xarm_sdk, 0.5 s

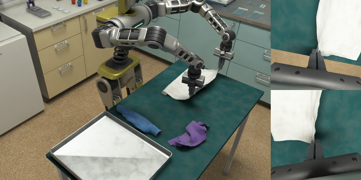R 468 12 81, 0 7 -100, 99 16 1, 2. L 498 357 82, -1 -8 -100, -100 9 0, 2. Base. Camera 881 -1111 1003, -45 64 -62, 81 58 1
right.set_servo_cartesian([467.9, 12.2, 81.3, 179.3, -3.8, 99.4])
right.set_gripper_position(15)
left.set_servo_cartesian([498.5, 357.1, 82.0, 180.0, -4.4, -95.1])
left.set_gripper_position(16)
base.move(0.0, 0.0, 0.0)

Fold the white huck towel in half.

right.set_servo_cartesian([529.8, 7.3, 56.4, 179.2, -4.1, 102.2])
right.set_gripper_position(23)
left.set_servo_cartesian([560.1, 351.6, 57.6, 180.2, -4.3, -95.1])
left.set_gripper_position(19)
base.move(-0.2, 0.0, 0.0)
